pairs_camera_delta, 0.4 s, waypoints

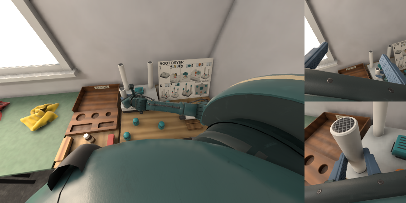R -179 -29 672, -60 -20 77, 73 -53 43, 34. L -330 -141 117, 6 -64 76, 92 34 21, 110. Base. Head -32 50. Camera 1419, 0 -64 -77

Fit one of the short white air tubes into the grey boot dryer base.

R: position x=+0 y=+6 z=+8 rotation rx=+0.0 ry=-0.4 rz=+0.3 grip=-9 | L: position x=+0 y=+0 z=+1 | base forward=+0 left=+0 turn_left=+0.0
